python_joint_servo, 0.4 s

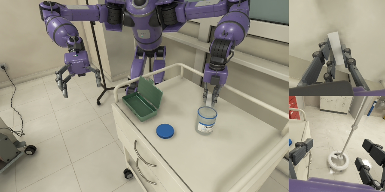R joints 124 79 -96 107 14 -25 -90, 802 -93 920, 83 45 -34, 48 -88 0, 116. L joints 118 98 -95 98 100 -71 17, 584 415 761, 0 0 -100, -12 -99 0, 23. Torso joints 252. Camera 1271 258 1259, -79 -18 -59, -20 98 -4
right.servo_j([2.171, 1.371, -1.672, 1.871, 0.238, -0.431, -1.568])
right.gripper.move(0.116)
left.servo_j([2.053, 1.715, -1.660, 1.712, 1.741, -1.243, 0.299])
left.gripper.move(0.023)
torso.move(0.252)

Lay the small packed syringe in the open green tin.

right.servo_j([2.166, 1.369, -1.670, 1.868, 0.234, -0.430, -1.566])
left.servo_j([2.203, 1.677, -1.627, 1.636, 1.790, -1.422, 0.438])
left.gripper.move(0.022)
torso.move(0.253)
